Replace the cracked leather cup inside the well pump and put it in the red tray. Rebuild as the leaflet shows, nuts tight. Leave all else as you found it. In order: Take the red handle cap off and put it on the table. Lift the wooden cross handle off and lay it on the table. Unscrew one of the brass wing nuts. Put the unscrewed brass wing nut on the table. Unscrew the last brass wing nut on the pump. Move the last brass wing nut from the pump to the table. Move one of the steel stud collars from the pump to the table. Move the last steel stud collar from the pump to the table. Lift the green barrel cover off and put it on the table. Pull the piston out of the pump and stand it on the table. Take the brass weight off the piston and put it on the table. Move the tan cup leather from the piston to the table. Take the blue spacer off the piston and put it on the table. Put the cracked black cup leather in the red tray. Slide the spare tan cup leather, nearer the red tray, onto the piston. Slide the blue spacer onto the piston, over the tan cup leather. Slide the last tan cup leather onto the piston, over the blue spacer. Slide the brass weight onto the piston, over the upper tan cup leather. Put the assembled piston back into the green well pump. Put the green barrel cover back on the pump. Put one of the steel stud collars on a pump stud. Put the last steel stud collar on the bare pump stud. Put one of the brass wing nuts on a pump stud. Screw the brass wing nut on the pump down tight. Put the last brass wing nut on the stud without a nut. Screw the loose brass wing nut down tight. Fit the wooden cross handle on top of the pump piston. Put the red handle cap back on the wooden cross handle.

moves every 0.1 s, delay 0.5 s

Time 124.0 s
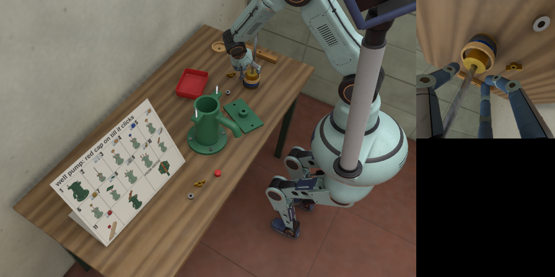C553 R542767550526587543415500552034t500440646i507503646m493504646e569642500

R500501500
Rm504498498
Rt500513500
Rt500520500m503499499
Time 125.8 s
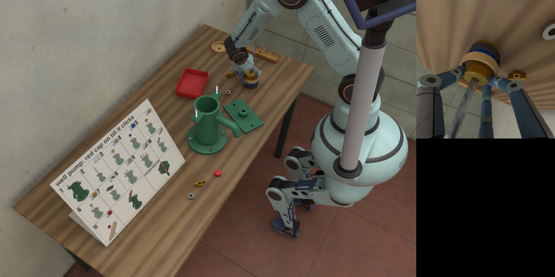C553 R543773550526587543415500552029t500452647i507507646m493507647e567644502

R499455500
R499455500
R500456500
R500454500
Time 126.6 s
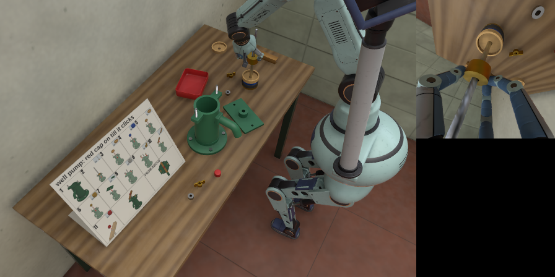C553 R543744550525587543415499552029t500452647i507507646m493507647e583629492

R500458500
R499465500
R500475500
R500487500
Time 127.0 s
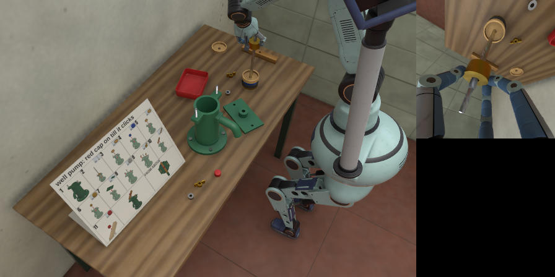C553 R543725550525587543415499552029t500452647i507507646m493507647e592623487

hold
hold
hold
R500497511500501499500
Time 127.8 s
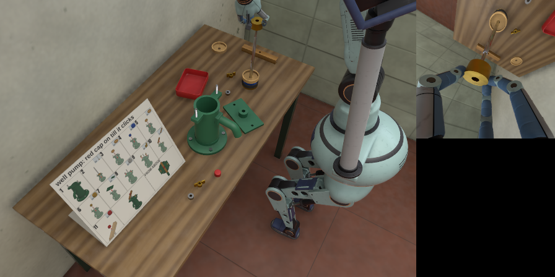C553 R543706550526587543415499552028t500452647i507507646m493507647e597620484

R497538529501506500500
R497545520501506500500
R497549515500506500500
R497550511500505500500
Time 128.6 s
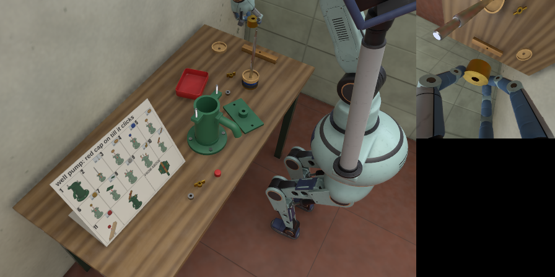C553 R542724573532587539423500563028t500452647i507507646m493507647e581633501

R499551502500505500500
R500550501500506500500
R499550501500506500500
R499543500500504500500
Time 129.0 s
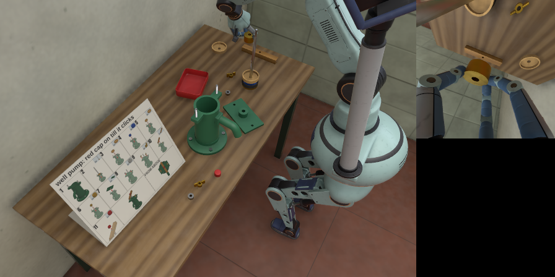C553 R541747576535587536429500570028t500452647i507507646m493507647e572644509

R500533500500502501500
R500522499
R500512499
R500504499500500500500
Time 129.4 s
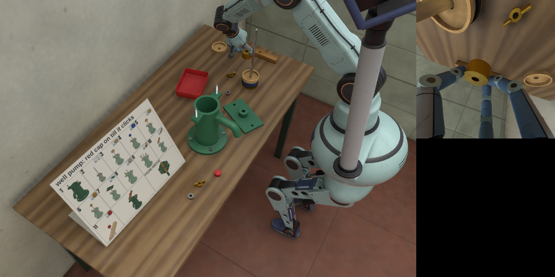C553 R540770577539586532435500576028t500452647i507507646m493507647e564659517

hold
R500500500
hold
Rt500499500i502501500m495502500
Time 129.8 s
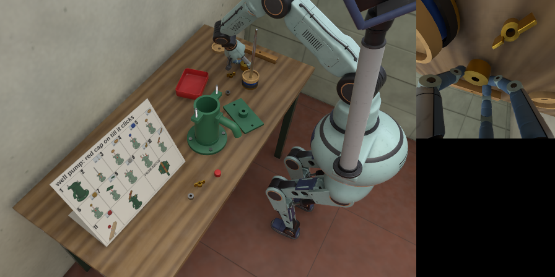C553 R540783577539587531438500578028t500452647i507507646m493507647e561666519

Rt500492501i504502500m494503500
Rt500486500i505503500m494503500
Rt500483498i505502500m494504500
R500501500t500489499i501500500m498501500
Rt500496501i499498500m500499500
Rt500499502i499497501m501498500
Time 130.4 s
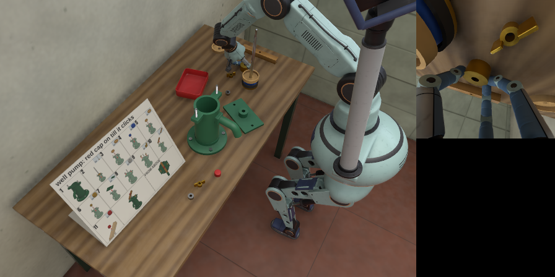C553 R540784577539587531438500578031t500451647i507507646m491508647e561666519

Rt500498501m501498500
Rt500496500
Rt500495500i499498500
Rt500495500i499497499
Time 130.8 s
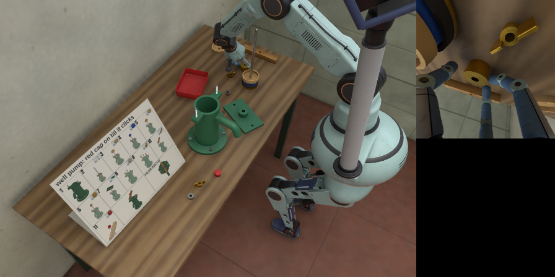C553 R540784577539587531438500578049t500434646i511509646m486510647e561666519

Rt500495500i498496499
Rt500495500i498496498
Rt500494499
Rt500494499i499499498
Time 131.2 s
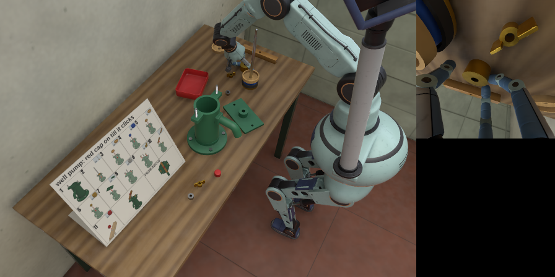C553 R540784577539587531438500578050t500429648i510507647m487508647e561666519

Rt500493498i500502499
R500498500t500491497i501504500
R499489502t500491497i501503501
R497478504i501501502
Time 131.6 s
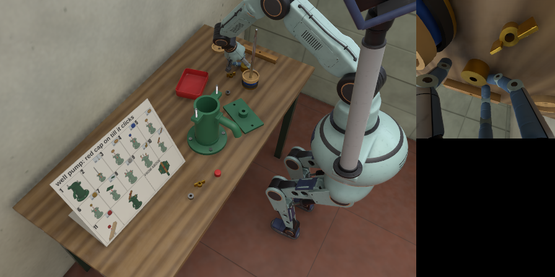C553 R540784577539587531438500578052t500423648i509504646m487508647e561666519

R496464505500498500500
R497454505500496500500
R499448504500495500500i500499500
R501448501500495500500
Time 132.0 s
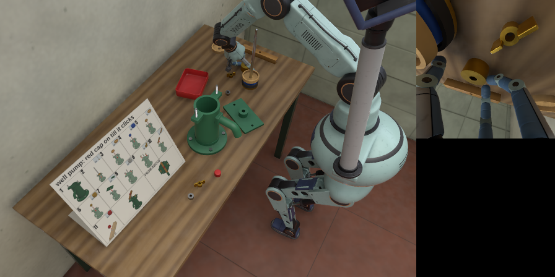C553 R540782577539587531438500578060t500413645i509507645m487508647e561665519

R505448497500495500500
R509448494500496500500
R512451488500496500500
R515455481500496499500
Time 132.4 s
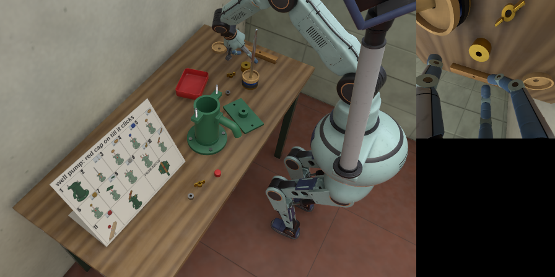C553 R539763580537587533434499575062t500410644i510507647m487508647e567654515

R516461473500495499500
R514469467500495500500
R506484465500497500500
R496501468500497500500
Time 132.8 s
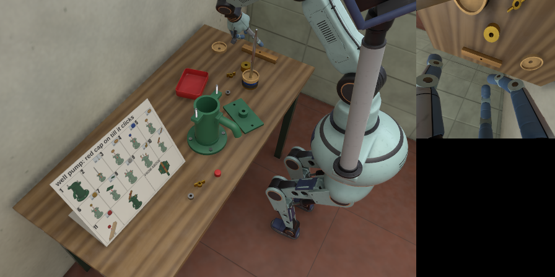C553 R542741577534587536428499570062t500410644i510506647m487508647e576639506

R488521473500496499500
R483537479500496500500
R484546486499496500500
R486551491499495500500
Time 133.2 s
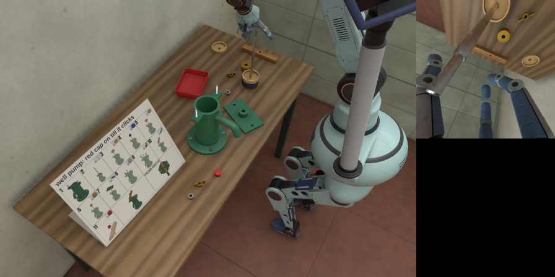C553 R548727563531587539424498565062t500410644i510506647m487508647e587627495

R490552496500495500500
R493551497500495501500
R496544498500496501500
R499535499500497501500
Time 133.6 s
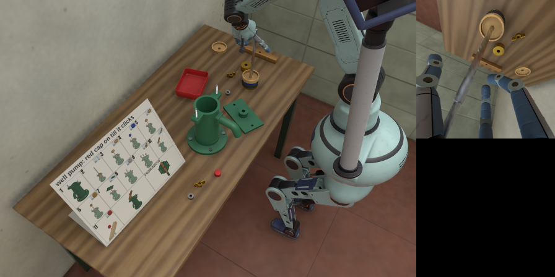C553 R542741554529586541420499560062t500410644i510506647m487508647e580631495

R500523500500498501500
R500513500
R500506500500499500500
hold
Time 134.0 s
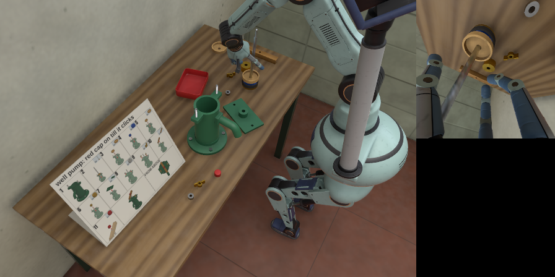C553 R538763552526586543416499554062t500410644i510506647m487508647e569641500

hold
hold
hold
R501508501t500497498
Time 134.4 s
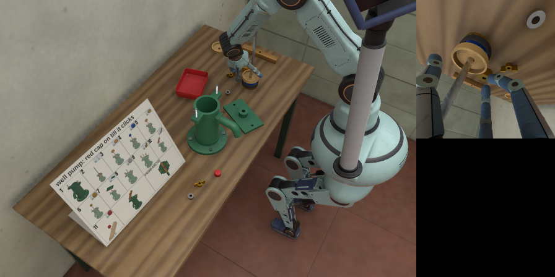C553 R538770552525586544415498553062t500410644i510506647m487508647e566645501

R502516502
R503516501
R503512499t500499500
R502506499t500501501
Rt500500501
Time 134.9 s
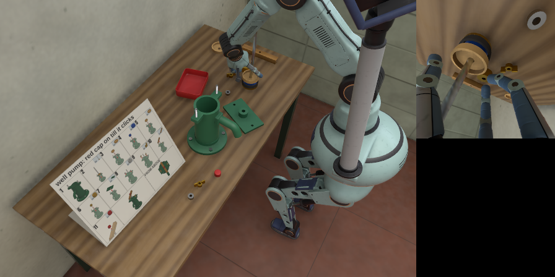C553 R538771552525586544415498552063t500409643i510506647m487508647e565646502

R501501500
hold
R500500500t500513504i495497500m504497500
Rt500516504
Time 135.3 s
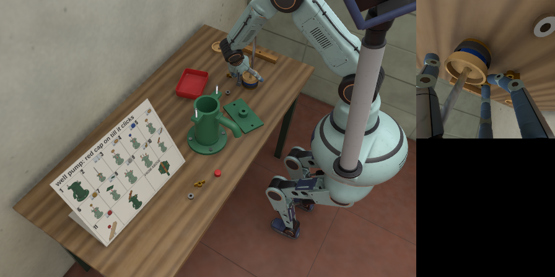C553 R539777553525586544415498552064t500407642i510506647m487508647e563649503

Ri495497500m504497500
Rt500502501i499499499m505497500
Rt500505502i497497498m502499499
Rt500519502i492494495m506497496
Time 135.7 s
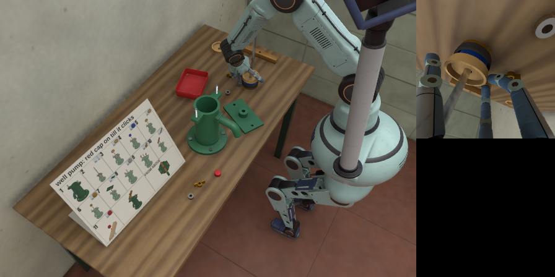C553 R539777553525586544415498552061t500410644i510506647m487508647e563649503

Rt500524502i488492493m509494494
Rt500523502i486490491m512492492
Rt500518502i486488490m512490491
Rt500515502i488488491
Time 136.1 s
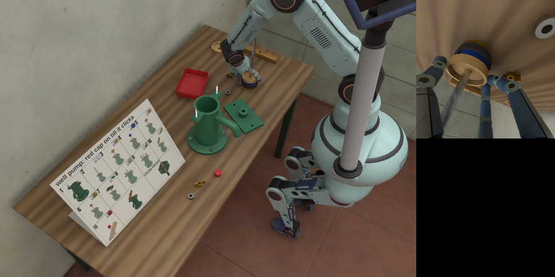C553 R539777553525586544415498552052t500417646i507505647m491505647e563649503

Rm511491493
R500496500
R500489500
R500477500t500513502i488490492
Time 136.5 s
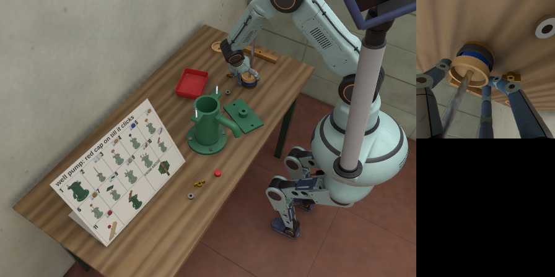C553 R539777552525586544415498552044t500427646i505506647m492507646e563649503

R500465500
R500459500
R500457500
R500456500
